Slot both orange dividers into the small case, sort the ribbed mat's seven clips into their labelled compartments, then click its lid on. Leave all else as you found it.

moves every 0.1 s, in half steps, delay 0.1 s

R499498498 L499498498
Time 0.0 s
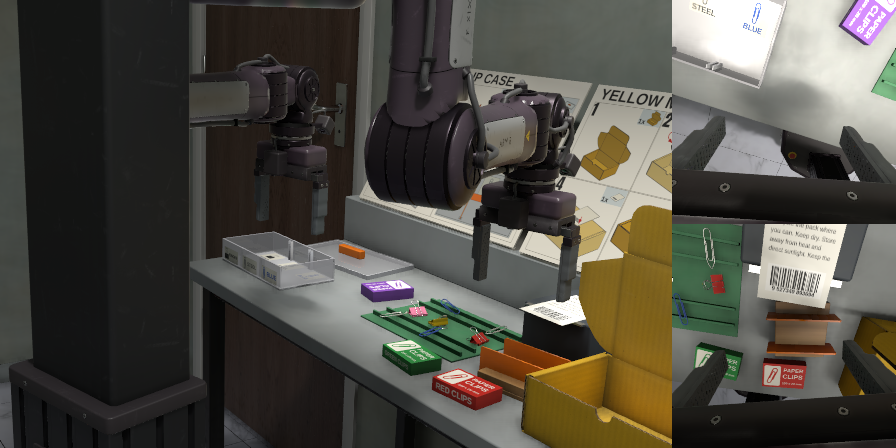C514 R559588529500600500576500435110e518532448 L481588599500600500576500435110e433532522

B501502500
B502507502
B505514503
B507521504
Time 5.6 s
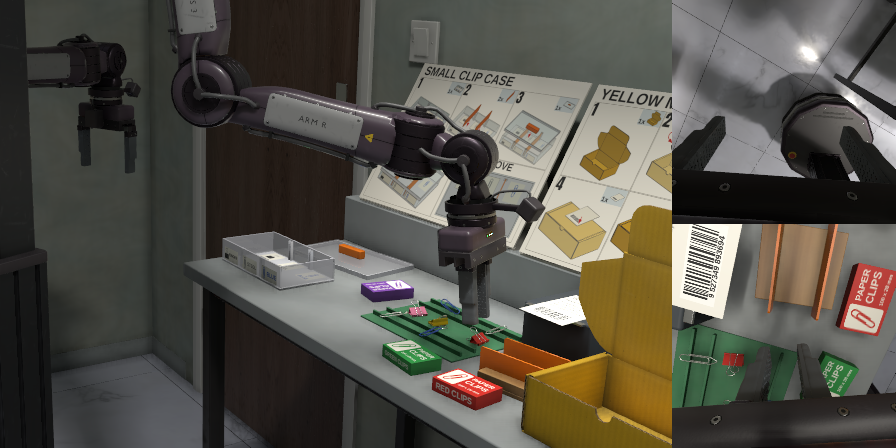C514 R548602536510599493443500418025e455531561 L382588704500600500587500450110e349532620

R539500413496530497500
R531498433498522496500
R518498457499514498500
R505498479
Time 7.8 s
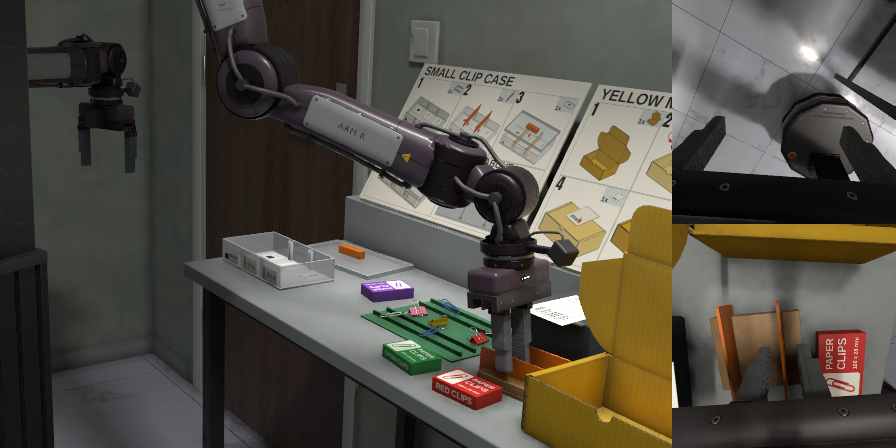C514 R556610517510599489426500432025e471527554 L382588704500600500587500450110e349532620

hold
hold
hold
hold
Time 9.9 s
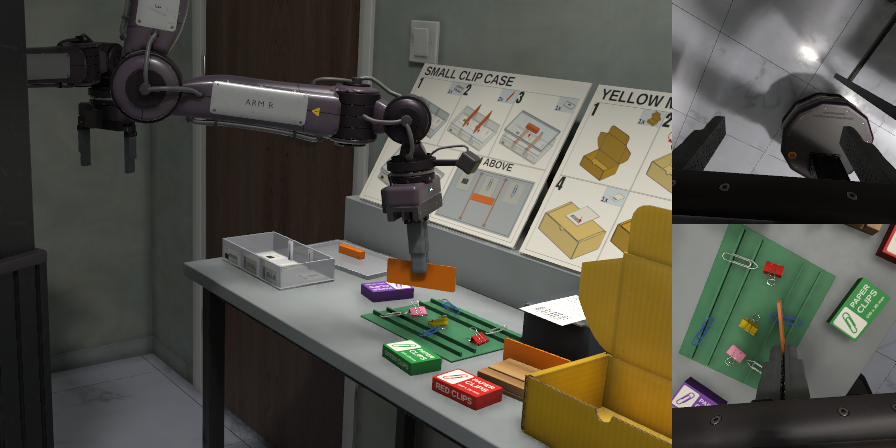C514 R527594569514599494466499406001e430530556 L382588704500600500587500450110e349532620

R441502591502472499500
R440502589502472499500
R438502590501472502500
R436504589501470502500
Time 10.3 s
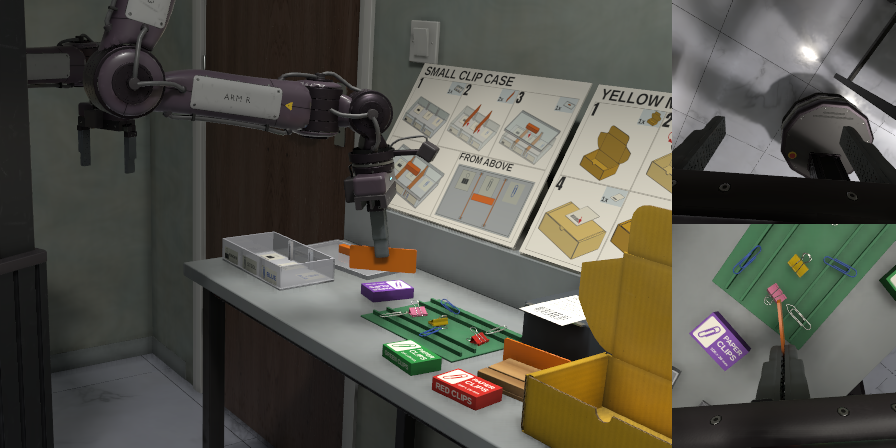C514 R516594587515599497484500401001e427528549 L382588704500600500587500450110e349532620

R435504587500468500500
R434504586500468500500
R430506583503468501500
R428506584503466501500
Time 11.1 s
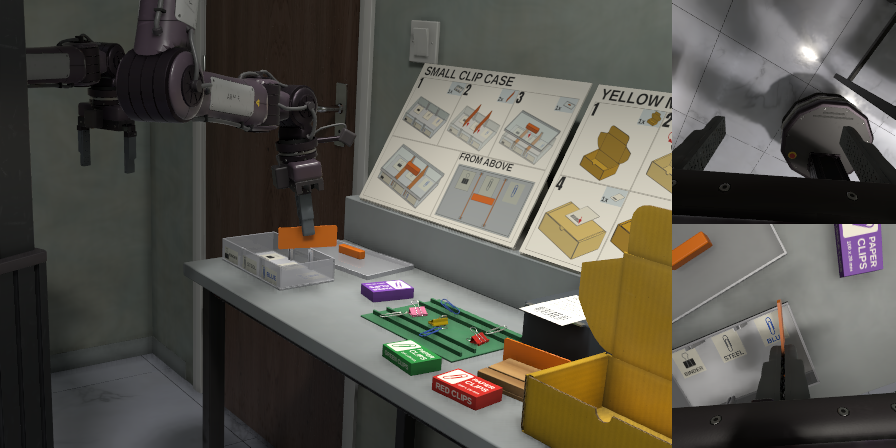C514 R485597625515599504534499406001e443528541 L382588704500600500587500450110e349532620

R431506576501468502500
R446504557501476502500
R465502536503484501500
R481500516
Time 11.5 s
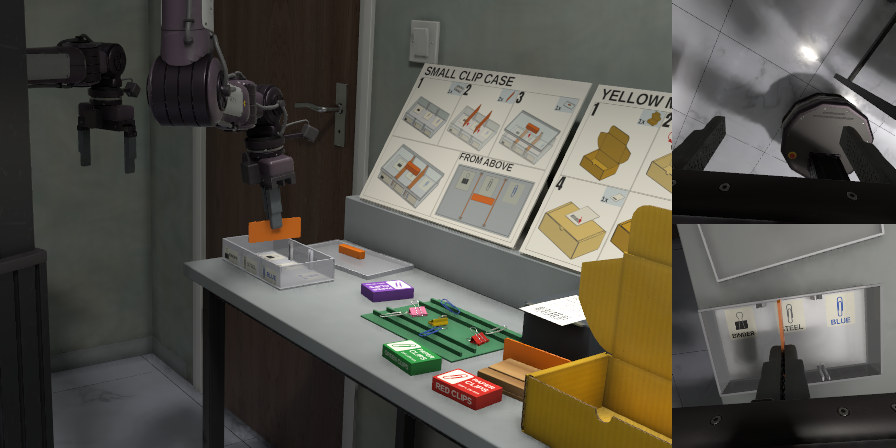C514 R471599641513599507554499416001e449531550 L382588704500600500587500450110e349532620

R495498503500498500500
hold
hold
hold
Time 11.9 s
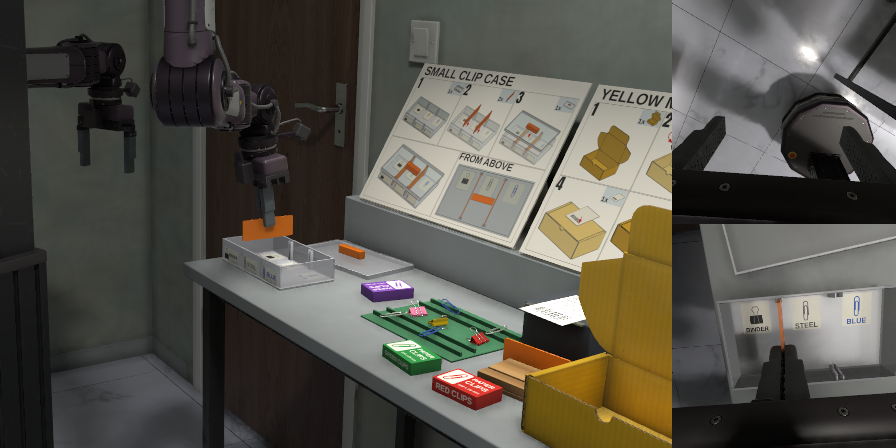C514 R469599644513599508557499418001e449531552 L382588704500600500587500450110e349532620

hold
R500508500
R498518501
R498524501
R500528500
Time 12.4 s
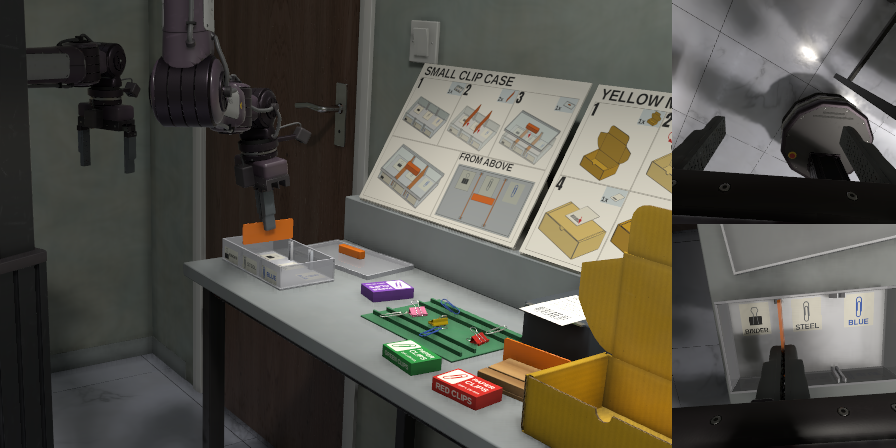C514 R469602644512599508557499418001e448531553 L382588704500600500587500450110e349532620

R501536497
R501540497
R499530498
R499518498
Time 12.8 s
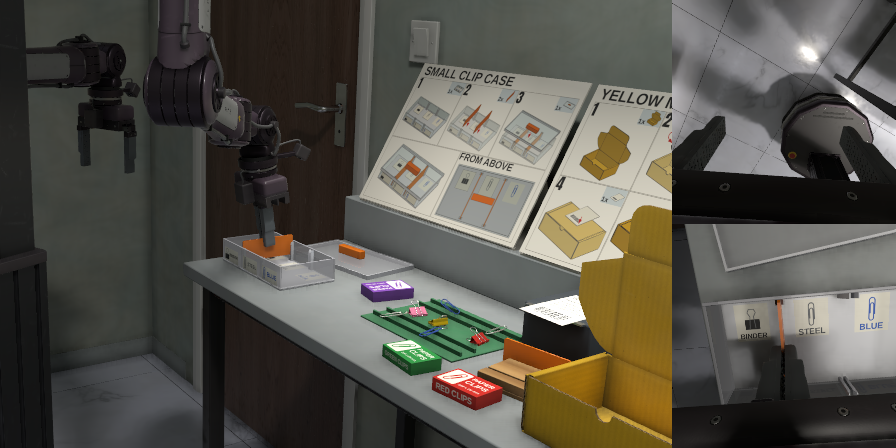C514 R469610644512599508557499418001e446531555 L382588704500600500587500450110e349532620

R499508498
hold
hold
hold
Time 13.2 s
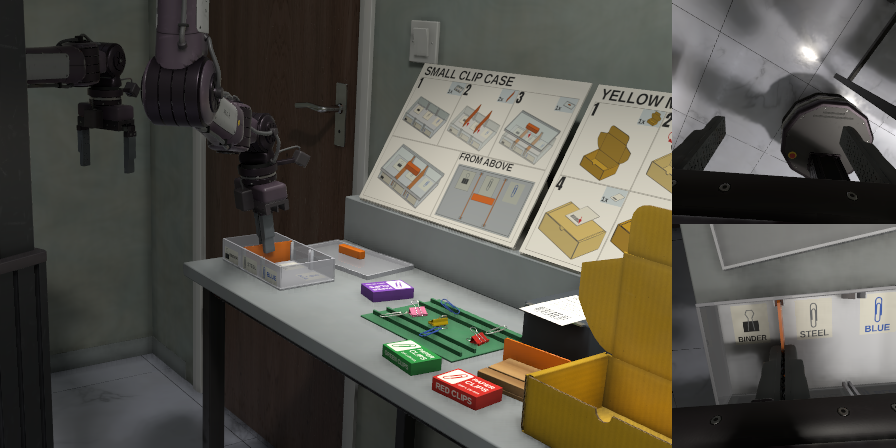C514 R469611644512599508557499418001e446531555 L382588704500600500587500450110e349532620

R501504497500500500513
hold
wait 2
R499502498
hold
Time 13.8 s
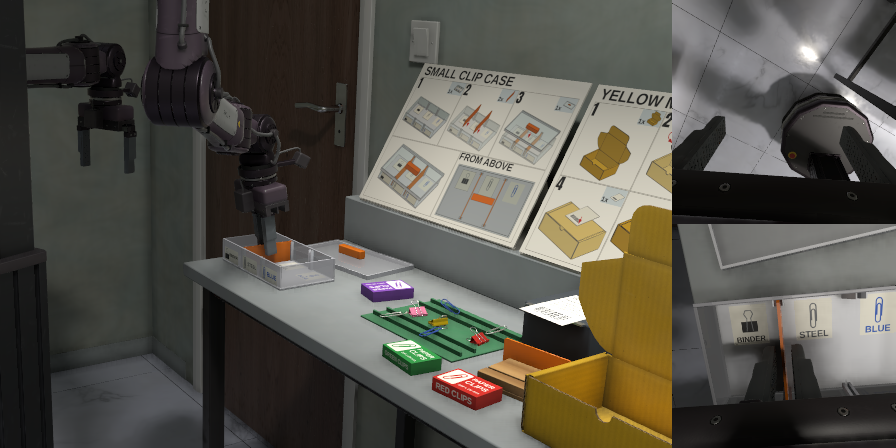C514 R469612644512599508557499418014e445531555 L382588704500600500587500450110e349532620

R498486496
R498462496
R505452493502502499510
R517460480500506500500
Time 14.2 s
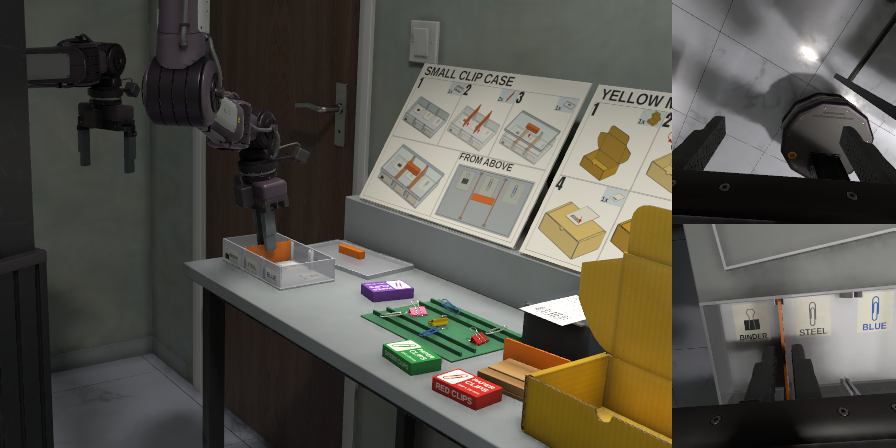C514 R469608644512599508557499418014e446531554 L382588704500600500587500450110e349532620

R532476461500512500500
R551490438500522500500
R563498421500528500500
R565500417500528500500
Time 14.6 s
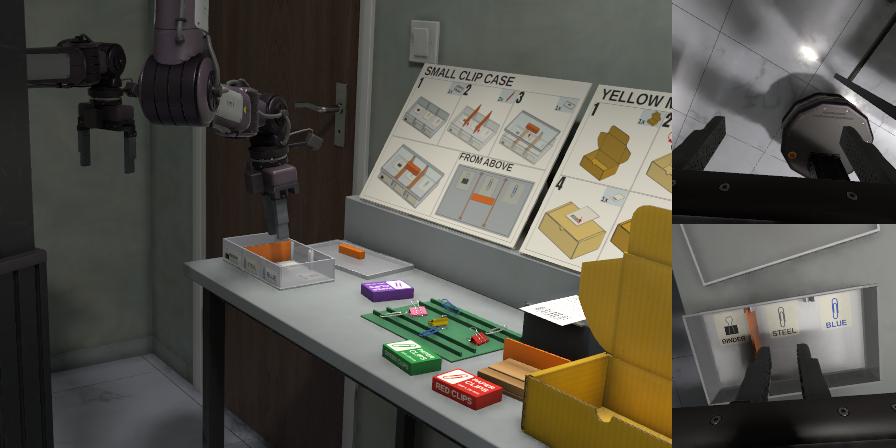C514 R476602636513599507548500413024e445530547 L382588704500600500587500450110e349532620

R565500417500528500500
R566500419500530500500
R566500419500530500500
R566500419499530498500
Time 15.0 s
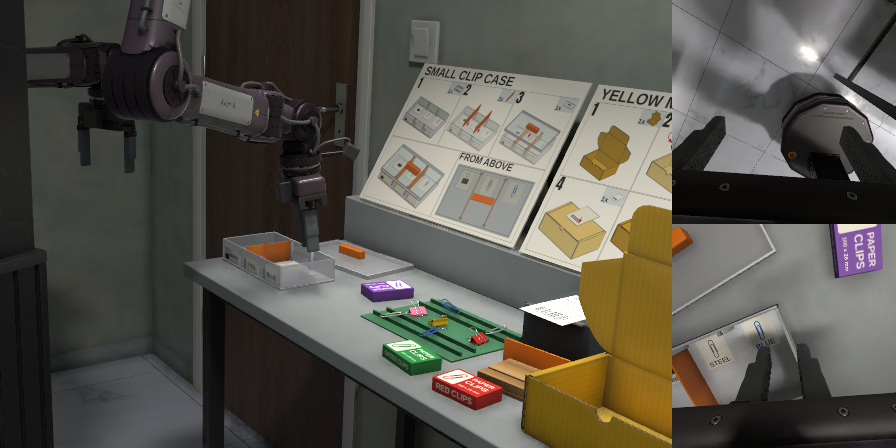C514 R493602615514599504525500403024e433527542 L382588704500600500587500450110e349532620

R565500417499528498500
R566500419500528500500
R566498419500530500500
R565498417499530498500
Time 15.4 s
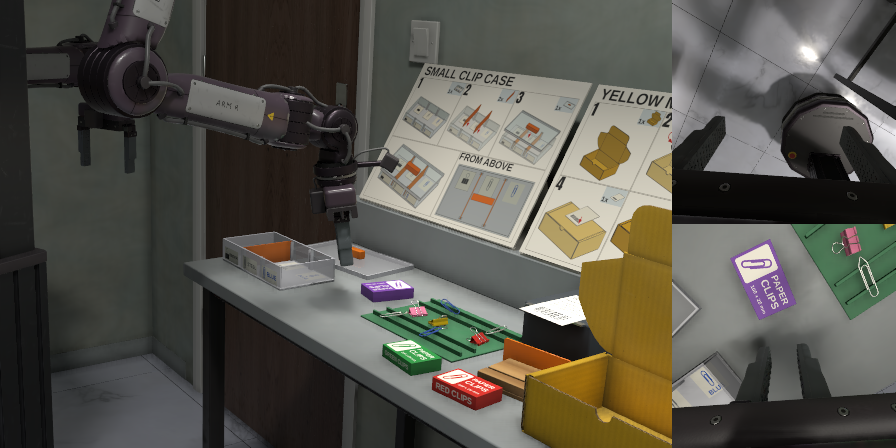C514 R506602599514599501506500400024e428527545 L382588704500600500587500450110e349532620

R566500419499530498500
R566500419500528500500
R565498417500528500500
R565498417499530498500
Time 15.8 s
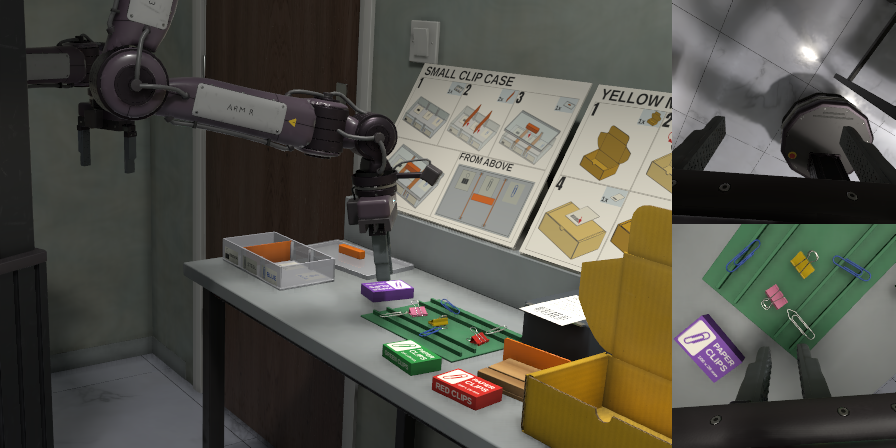C514 R521602581514599498483500401024e429529554 L382588704500600500587500450110e349532620

R565498417499530498500
R566498419499528498500
R566498419500528500500
R564498418500530500500
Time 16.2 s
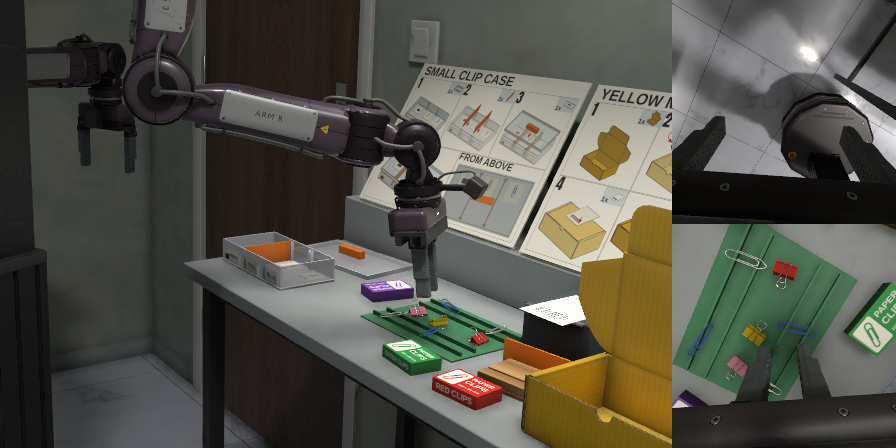C514 R537602561514599494459500409024e443532560 L382588704500600500587500450110e349532620

R564498418497530499500
R564498418497528499500
R564498418500528500500
R561498422500528500500
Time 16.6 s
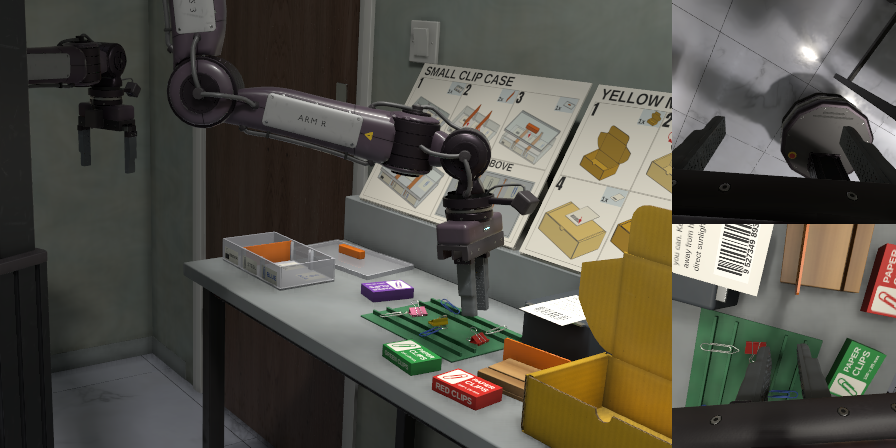C514 R550603545512599491441499419024e455531559 L382588704500600500587500450110e349532620

R552496435499524498500
R535496455499518498500
R518496473499510498500
hold
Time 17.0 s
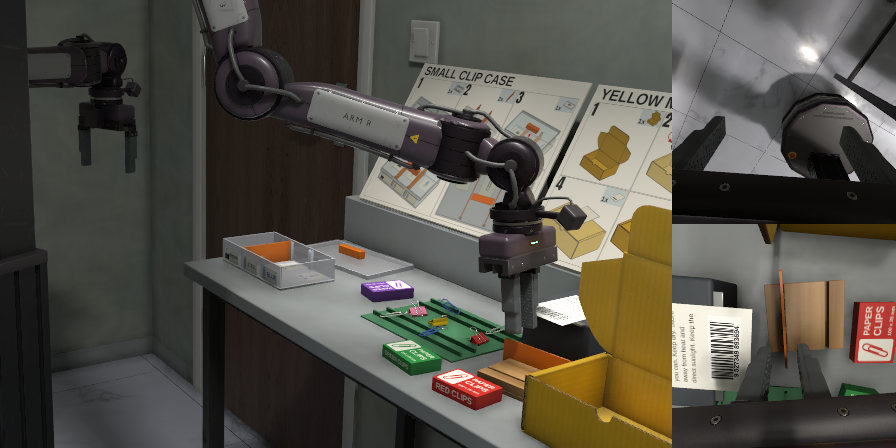C514 R562603531510599489428500431024e470527556 L382588704500600500587500450110e349532620

hold
R497498499
hold
R497506499
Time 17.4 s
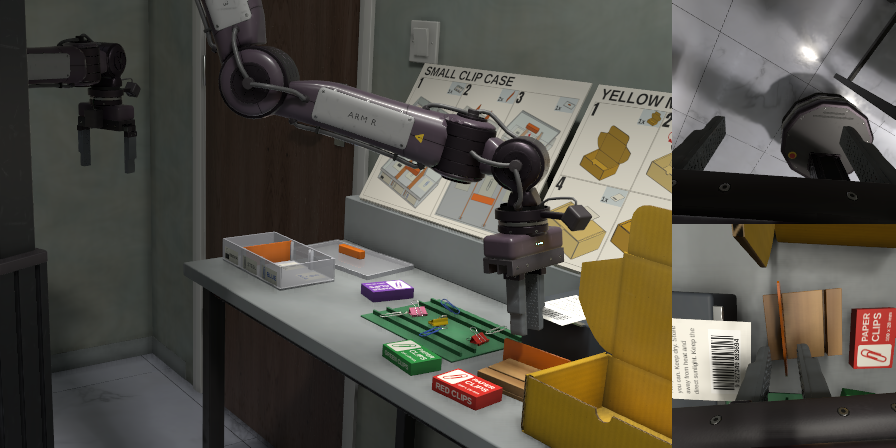C514 R563602529510599489427500432024e471527555 L382588704500600500587500450110e349532620

R496520502
R495528503
R496528502
R497520499
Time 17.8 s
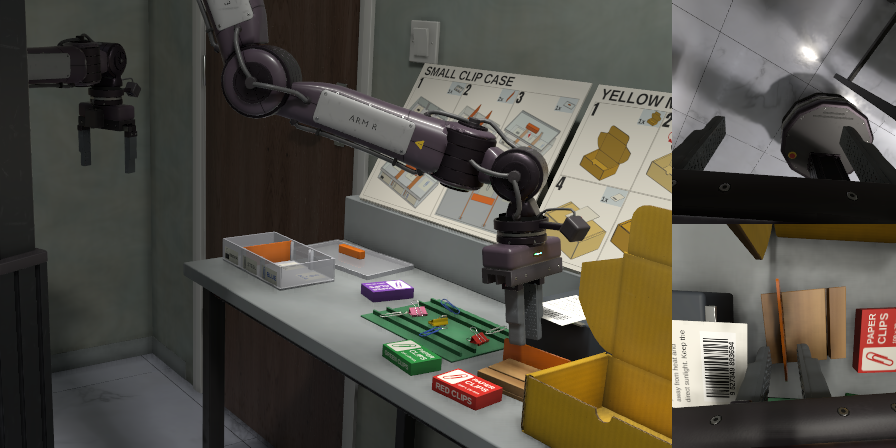C514 R562607530510599489427500432024e472527555 L382588704500600500587500450110e349532620

hold
hold
R496498500500500500476
R496498500
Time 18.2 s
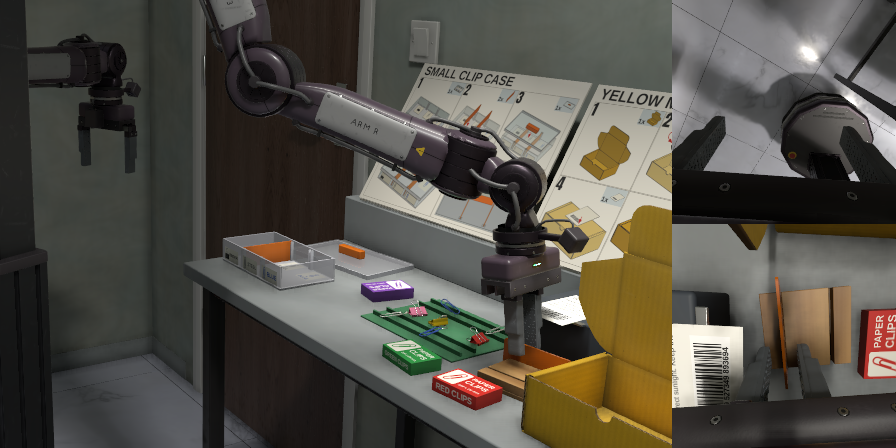C514 R562609530510599489427500432024e473526555 L382588704500600500587500450110e349532620

hold
hold
hold
hold
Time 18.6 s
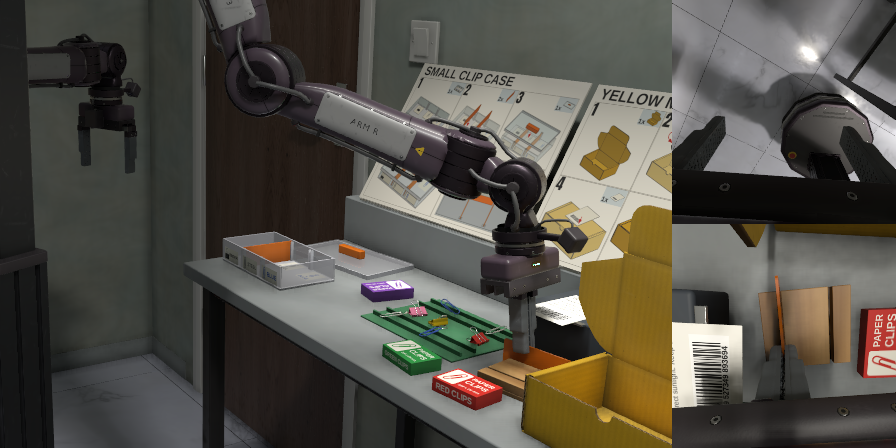C514 R562609530510599489427500432001e473526555 L382588704500600500587500450110e349532620

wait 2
R499470498
R498440501
R488428508500498500500
R477434521500494500500
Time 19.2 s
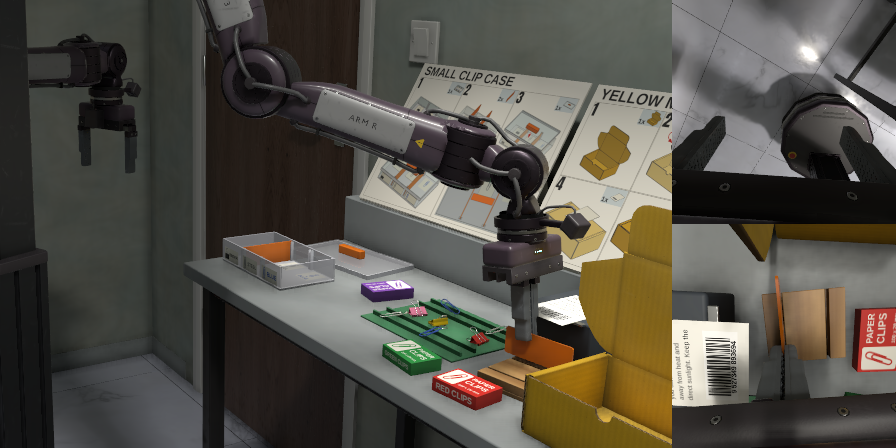C514 R563603530510599489427500432001e471527555 L382588704500600500587500450110e349532620

R457458544500488500500
R439482565500482500500
R430496578500478500500
R427500582501478502500
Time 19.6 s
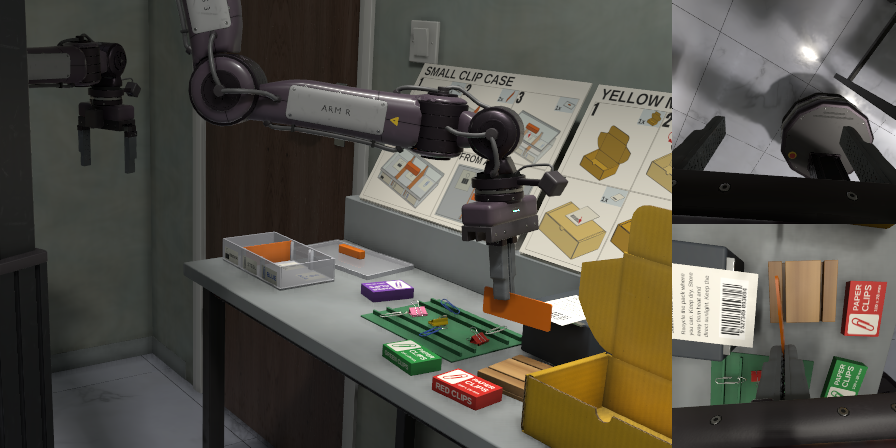C514 R554594539511599489433500426001e459531557 L382588704500600500587500450110e349532620

R427500582501478502500
R428500584500476500500
R431500585500476500500
R435500587503474501500
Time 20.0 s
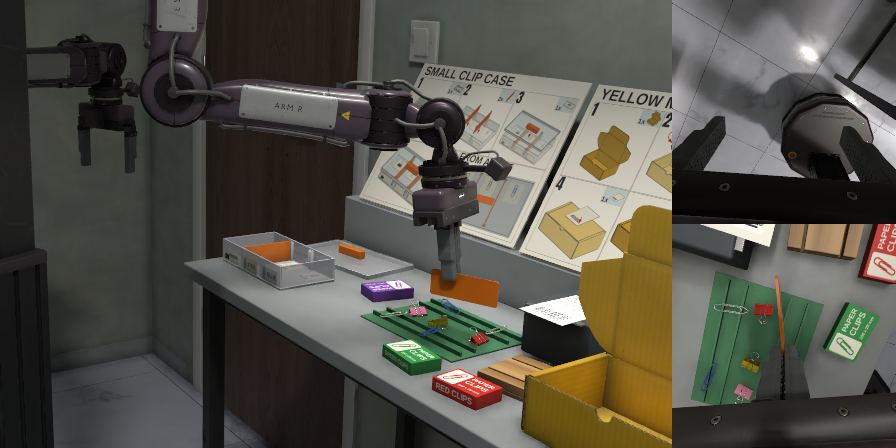C514 R536594560513599491449499414001e438531557 L382588704500600500587500450110e349532620

R441500591503472501500
R447500594500470500500
R457500596500466500500
R462498598501464502500
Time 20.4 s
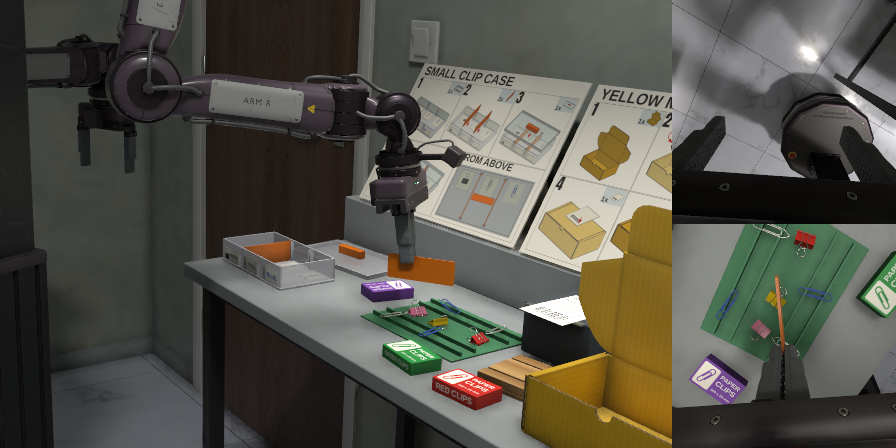C514 R524594581515599495470499405001e433530551 L382588704500600500587500450110e349532620

R459500595501462502500
R455500593500462500500
R448498587502462499500
R439500583503462501500
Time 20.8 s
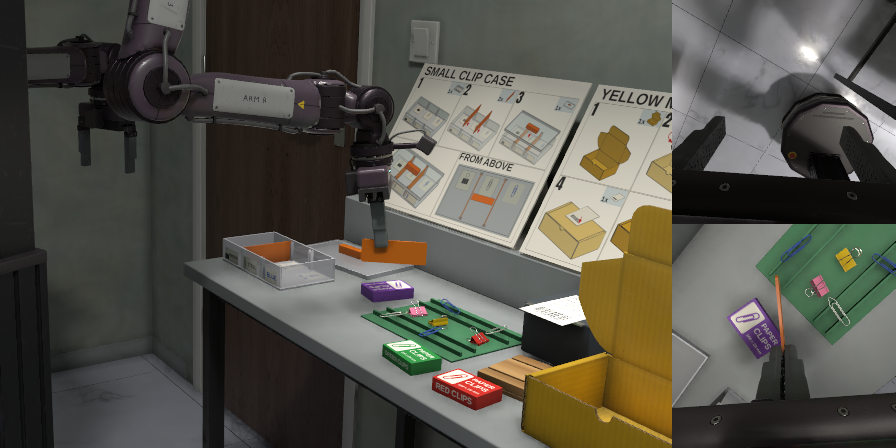C514 R516594600515599498495499400001e436530548 L382588704500600500587500450110e349532620

R429502572501462502500
R421504561500462500500
R415508550502464499500e517494471
R409510542503464501500
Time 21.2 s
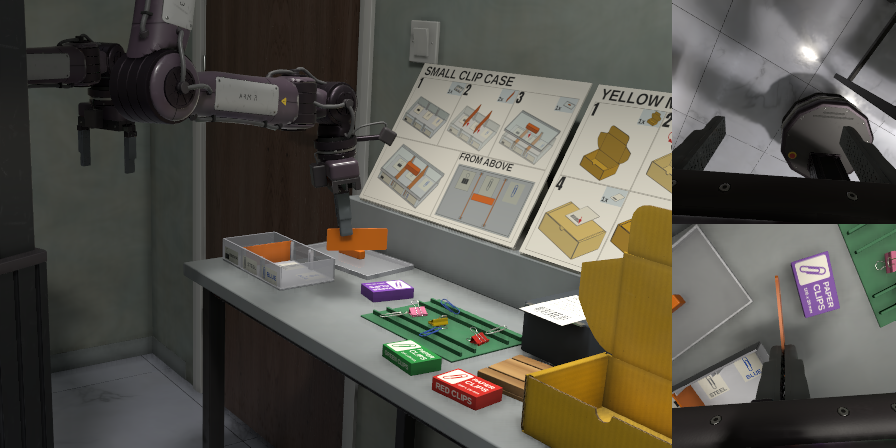C514 R501594617515599503524499403001e439529544 L382588704500600500587500450110e349532620

R407510534501462502500
R409510529500464500500
R427510519500474500500
R452506511501482502500
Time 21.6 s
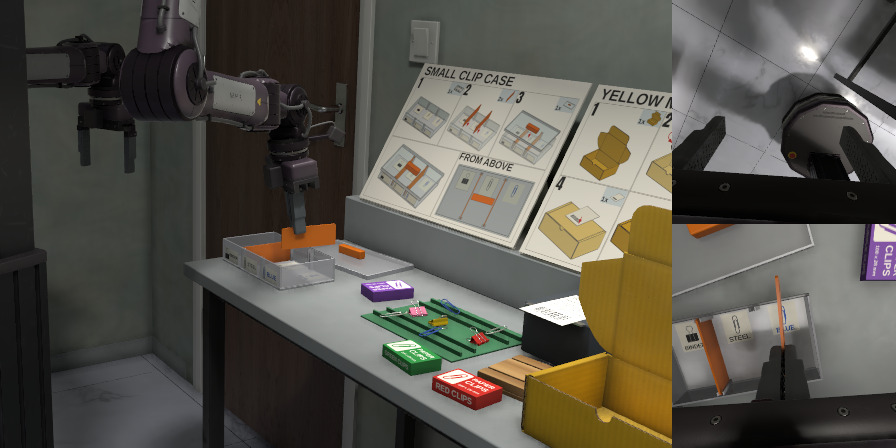C514 R479597626513599507553499415001e445527537 L382588704500600500587500450110e349532620

R476502506
hold
hold
hold
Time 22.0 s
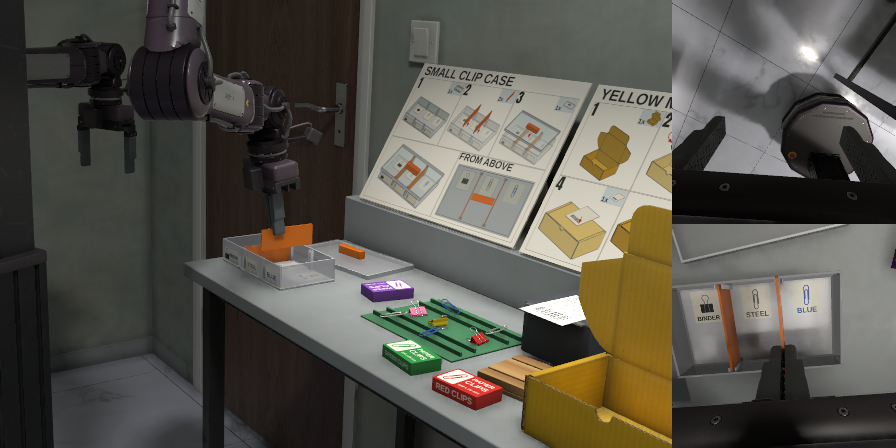C514 R474598627512599508557500418001e445527537 L382588704500600500587500450110e349532620

hold
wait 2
R502500499
hold
hold
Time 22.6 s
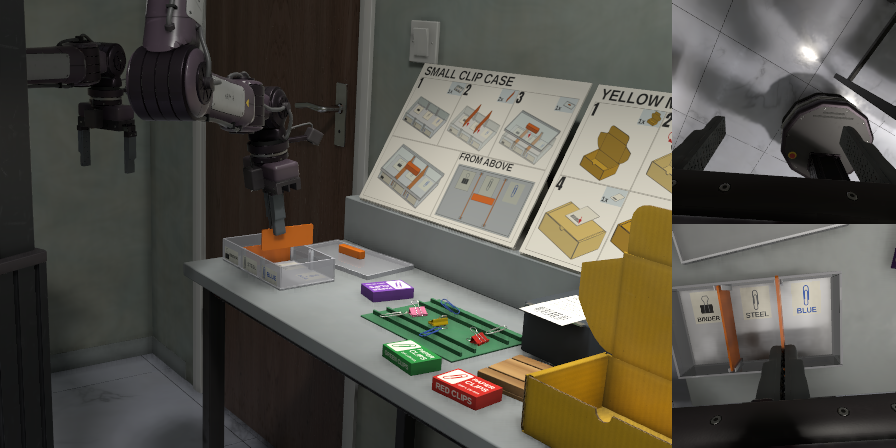C514 R474598627512599508557500418001e445527537 L382588704500600500587500450110e349532620

R499498498
hold
R499504498
R496512497
R497520499
R499526498
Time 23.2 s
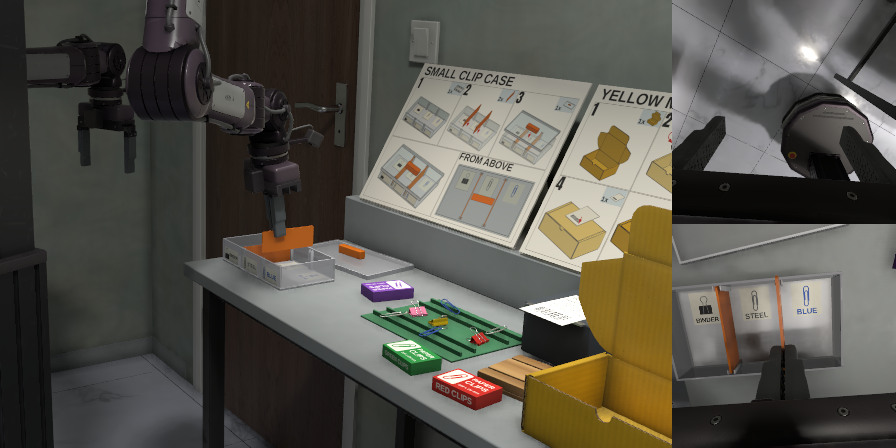C514 R474599627512599508557500418001e445527537 L382588704500600500587500450110e349532620

R499532498
R499538498500498500500
R499534498
R499524498
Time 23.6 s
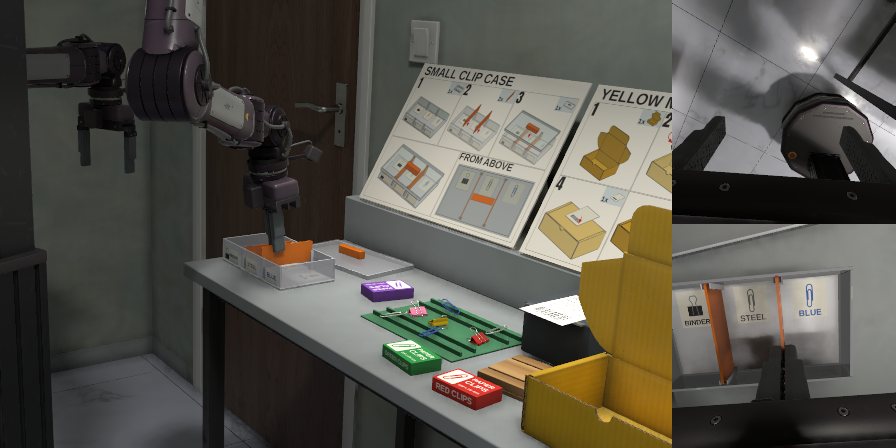C514 R474607627512599508558500418001e444528539 L382588704500600500587500450110e349532620

R499512498
R499504498
hold
hold
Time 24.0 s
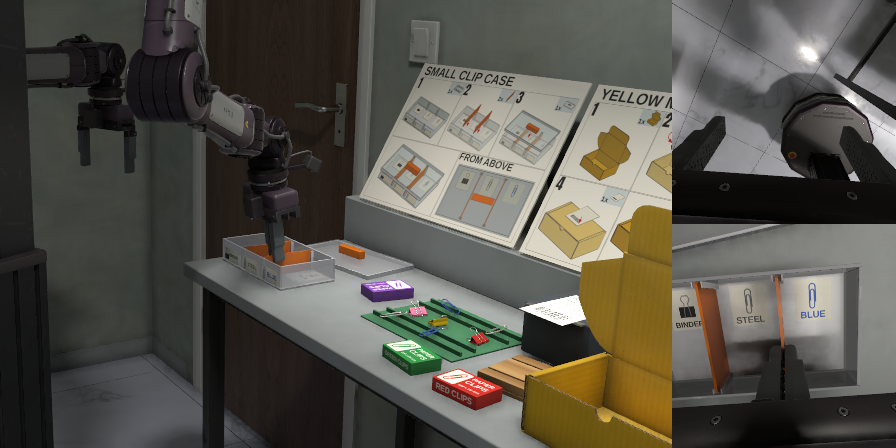C514 R474610627512599508558500418001e444528540 L382588704500600500587500450110e349532620

R499502498500500500513
hold
hold
hold
hold
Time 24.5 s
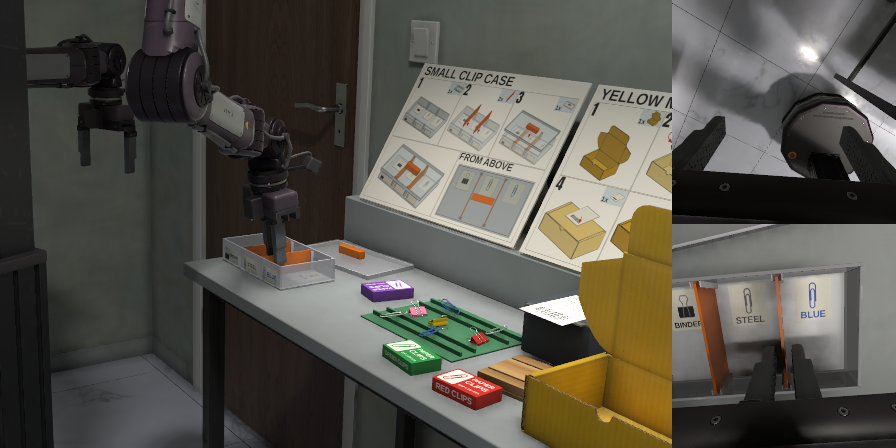C514 R474610628512599508558500418014e444528540 L382588704500600500587500450110e349532620

hold
R498486496
R499462498
R507452492
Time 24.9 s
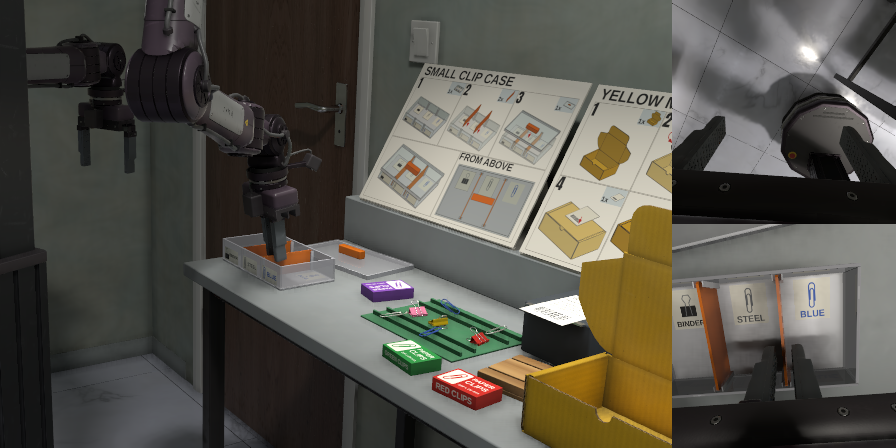C514 R474608627512599508558500418014e444528540 L382588704500600500587500450110e349532620

R518464477
R537484459497500504500
R559500440496500505500
R572510425496500505500
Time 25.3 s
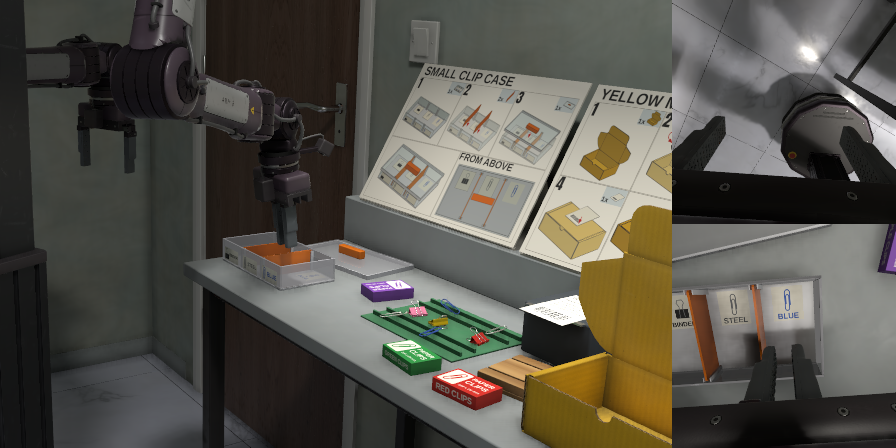C514 R481602621510599507558500418014e441527536 L382588704500600500587500450110e349532620

R575514419496500506500
R575512419496502506500
R576512421496502505500
R576512421496500505500
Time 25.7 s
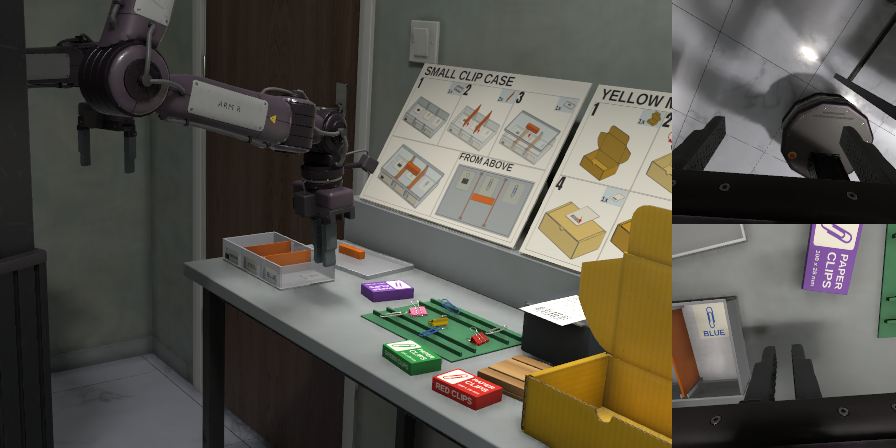C514 R497605603506600504557500418014e429527542 L382588704500600500587500450110e349532620

R576512421496500505500
R576512421496500505500
R574510421496500505500
R563508434497502504511
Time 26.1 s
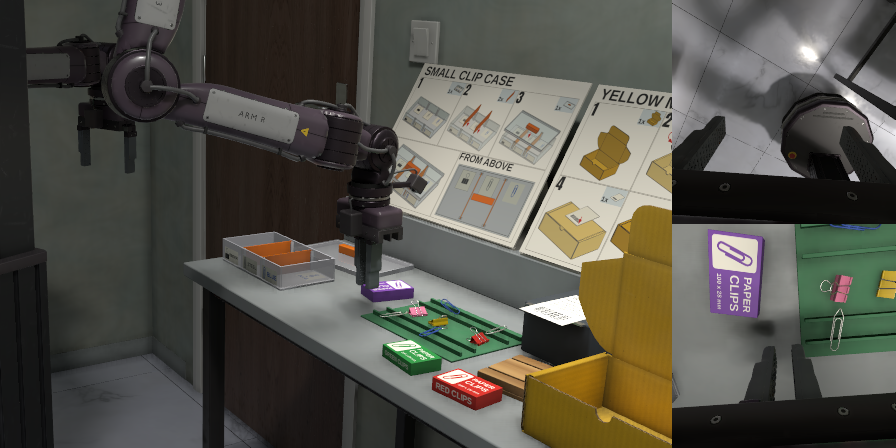C514 R514608586502600501558500418014e433530551 L382588704500600500587500450110e349532620

R545506452496502502500
R524502472
R509498487
hold
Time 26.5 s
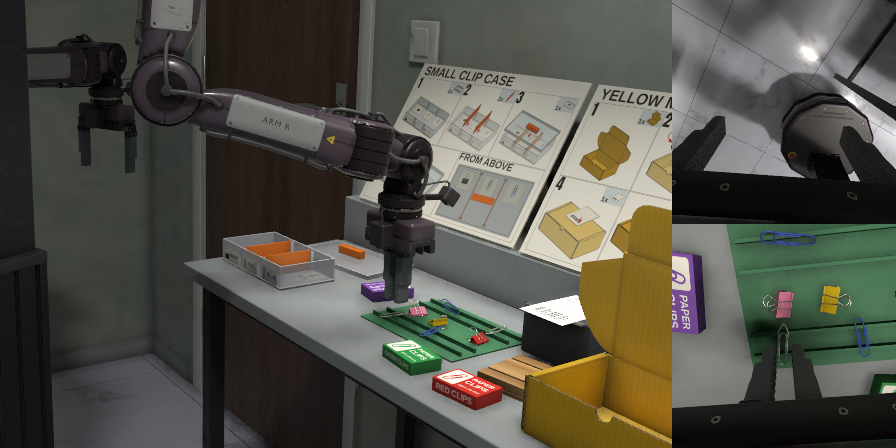C514 R523609577500600500557500418020e440531554 L382588704500600500587500450110e349532620

R497498499500500500500
hold
hold
hold
R497514499
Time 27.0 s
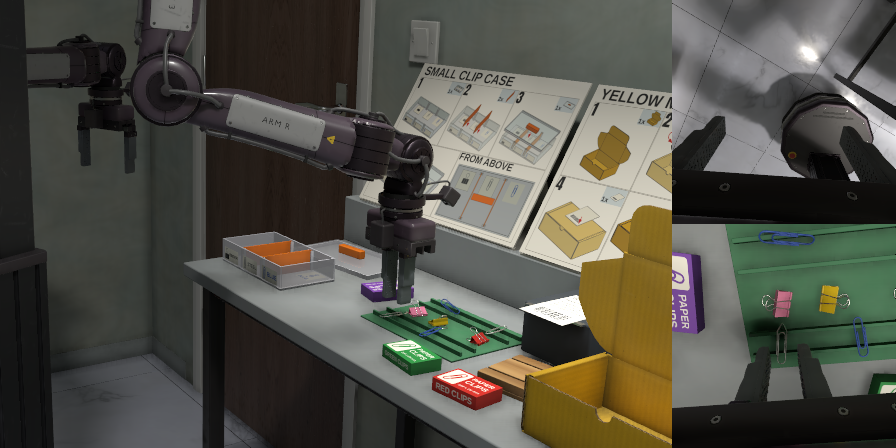C514 R523609577500600500557500418025e440531554 L382588704500600500587500450110e349532620

R495528503
R496530502
R497524499
R497514499
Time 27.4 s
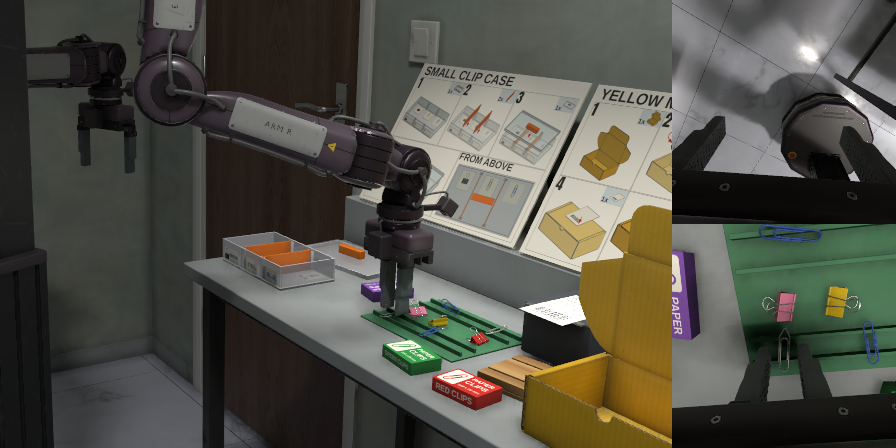C514 R523615578500600500557500418025e442531552 L382588704500600500587500450110e349532620

hold
hold
R500498500500498500475
hold
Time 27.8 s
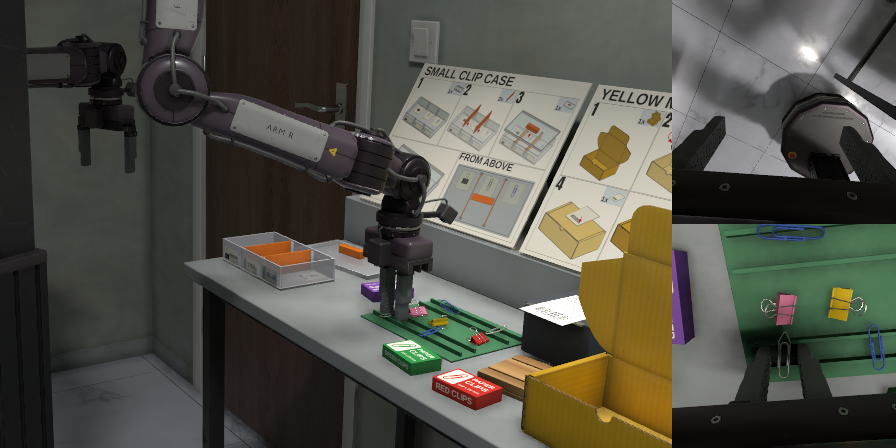C514 R522616578500600500557500418025e443531552 L382588704500600500587500450110e349532620

R499498498
hold
hold
hold
